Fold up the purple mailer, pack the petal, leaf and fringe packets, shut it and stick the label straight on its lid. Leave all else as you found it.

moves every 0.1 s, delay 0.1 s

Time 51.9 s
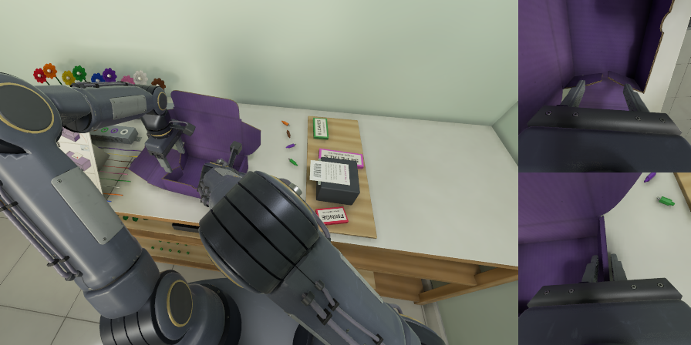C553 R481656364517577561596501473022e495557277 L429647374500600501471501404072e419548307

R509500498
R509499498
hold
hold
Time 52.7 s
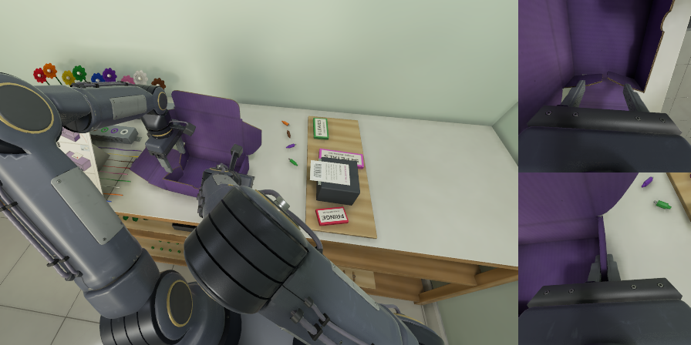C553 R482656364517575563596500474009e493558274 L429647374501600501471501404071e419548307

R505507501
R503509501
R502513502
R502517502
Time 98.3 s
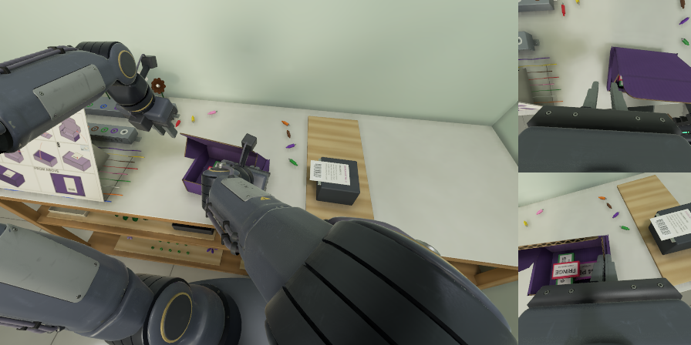C553 R493628351523567571594503467002e512540256 L438608367507597524596500471022e423536277

L548495490487500504504
L538504481492500503500
L521511478495500502500
L507517478
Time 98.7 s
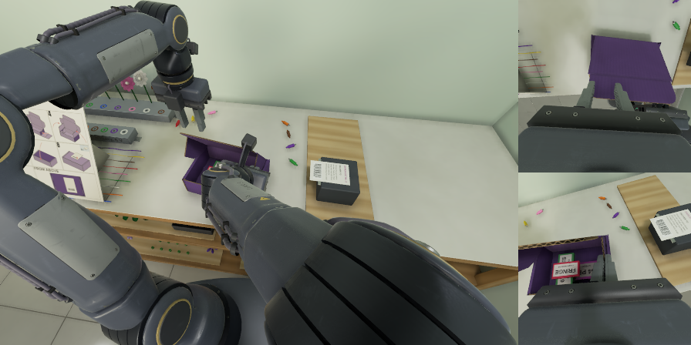C553 R493628351523567571594503467002e511540256 L456604364500600502596500471036e429537289

L500522481
L497525487
L498526493
L500518498
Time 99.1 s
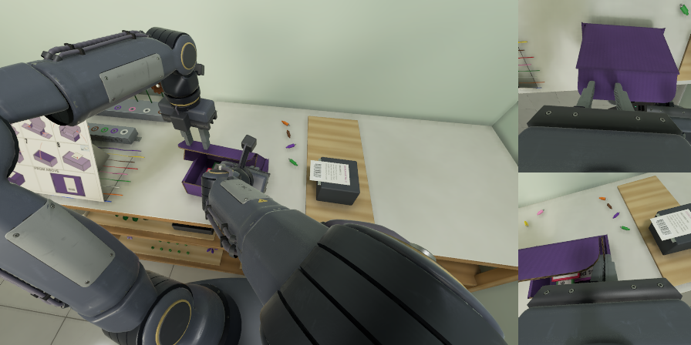C553 R493628351523566571595503467002e511541256 L457612357500600500596500471037e428536287

L500507500
L500500501
L500493501
L501489501
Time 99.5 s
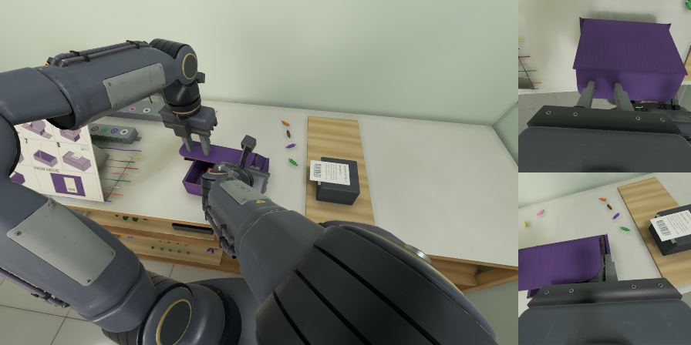C553 R493628351523566572595502468002e510541256 L457615357500600500596500471036e428536287

L501488500
L500492500
hold
hold
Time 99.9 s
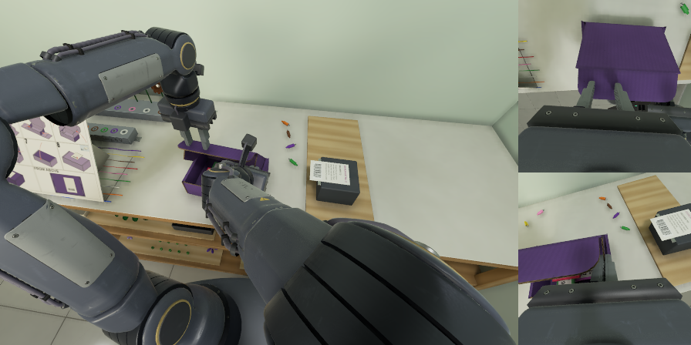C553 R493628351523567571594503467002e511540256 L457611357500600500596500471037e428536286

hold
R501499499500500500520
hold
hold
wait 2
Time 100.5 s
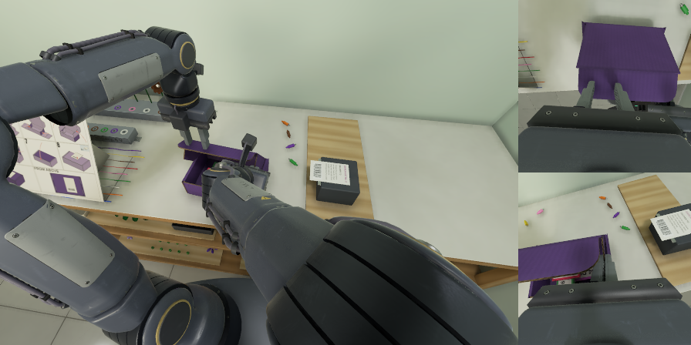C553 R493628351522567571595503468004e512540256 L457611357500600500596500471036e428536286

hold
R502494495499499500500
R504484489498496501500
R510482487493495502504
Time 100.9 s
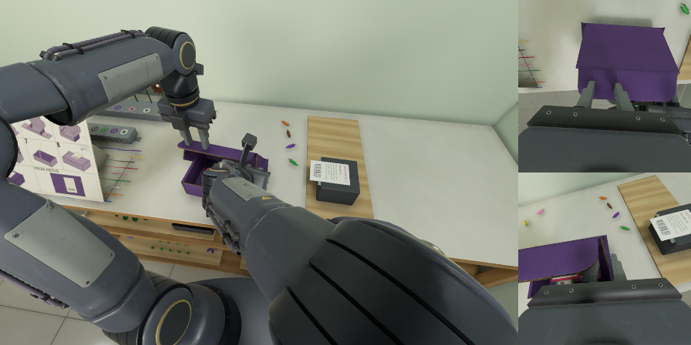C553 R493627350522567570595502468022e513539256 L457611357500600500596500471037e428536286

R518487490485496503500
R524493495479494504510
R527495497477490505500
R522496501481483505506 L501503495
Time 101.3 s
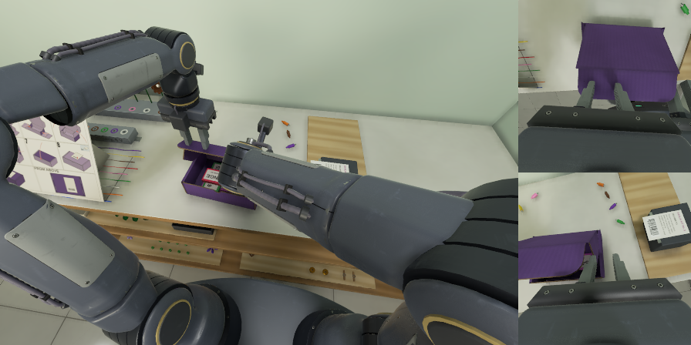C553 R500621346514581557597501475032e533533261 L457611357500600500596500471036e428536286

R513498506489475505500 L501511489
R506500509497468505507 L499517485
R502501510501465505500 L497518484
R501502512502465505507 L497518485
